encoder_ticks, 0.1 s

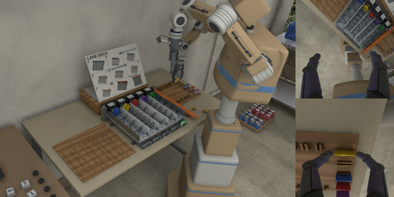R joints 63 65 -126 67 -29 9 -124, 250 -584 33, 0 0 -100, -71 -70 0, 63, tips 0 -40 146, 0 39 147. L joints 136 3 -116 81 -76 49 -106, 394 111 495, 0 0 -100, 0 -100 0, 126, tips 0 75 146, 0 -74 147. Torso joints 720. Base. Camera 531 1366 1105, -3 -84 -55, -100 -3 9
2764,2792,616,2813,1722,2149,643,63,0,-40,146,0,39,147,3595,2079,729,2972,1184,2601,839,126,0,75,146,0,-74,147,720,0,0,2048

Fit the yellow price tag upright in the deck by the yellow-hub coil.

2764,2793,616,2815,1722,2148,643,61,0,-38,146,0,37,147,3595,2079,729,2971,1184,2601,839,126,0,75,146,0,-74,147,720,0,0,2048
